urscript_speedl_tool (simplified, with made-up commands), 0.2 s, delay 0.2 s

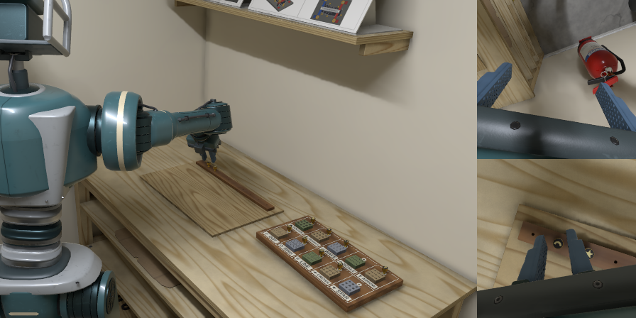R -68 753 1684, 20 87 45, 92 0 -39, 27. L -622 316 1311, 0 100 0, -100 0 -7, 110. Base. Camera 1688, 2 41 91, 100 -5 0

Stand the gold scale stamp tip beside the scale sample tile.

right: speedl(in_tool([-0.007, -0.001, 0.009, 0.00, 0.00, 0.00]), a=5)
right: rq_move(237)
left: speedl(in_tool([0.000, 0.000, 0.000, 0.00, 0.00, 0.00]), a=5)
left: rq_move(0)
set_base([0.000, 0.000, 0.00])
